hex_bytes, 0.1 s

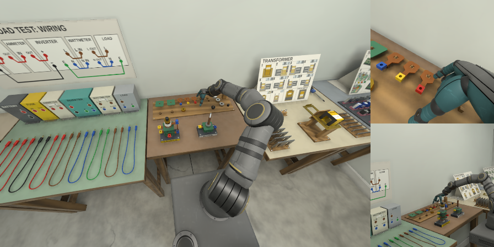R 92 562 639, -39 92 -8, -17 1 98, 57, tips 13 -8 104, 12 87 105, 5 36 62. Base. Head -10 52. Camera 613, 0 79 61, 100 0 0

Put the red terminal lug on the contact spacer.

80784E8148008008004AC800800800800800800800800800800800800800800
